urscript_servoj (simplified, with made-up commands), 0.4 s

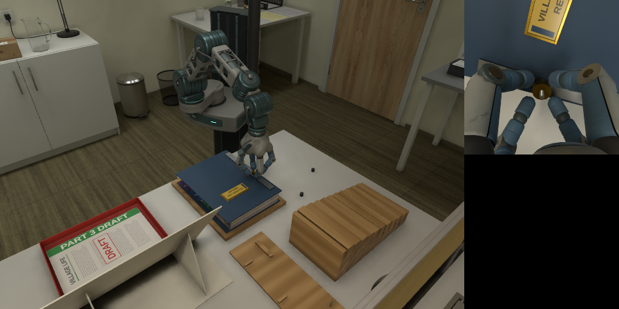R joints -7 -58 36 84 0 60 -157, 413 426 841, 0 0 -100, -75 -67 0, 34, tips 0 -26 157, 26 0 157, 0 26 157, -26 0 157. Torso joints 510. Base. Camera 1258 832 1597, -69 -41 -59, -51 86 -1
servoj([-0.1192, -1.0162, 0.6230, 1.4690, -0.0036, 1.0527, -2.7326])
rq_move(202)
set_thumb([0.000, -0.026, 0.157])
set_index([0.026, 0.000, 0.157])
set_middle([0.000, 0.026, 0.157])
set_ring([-0.026, 0.000, 0.157])
set_torso([0.510])
set_base([0.000, 0.000, 0.0000])

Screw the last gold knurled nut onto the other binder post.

servoj([-0.1183, -1.0216, 0.6215, 1.4723, 0.0039, 1.0473, -2.7558])
rq_move(205)
set_thumb([0.000, -0.021, 0.157])
set_index([0.021, 0.000, 0.157])
set_middle([0.000, 0.021, 0.157])
set_ring([-0.022, 0.000, 0.157])
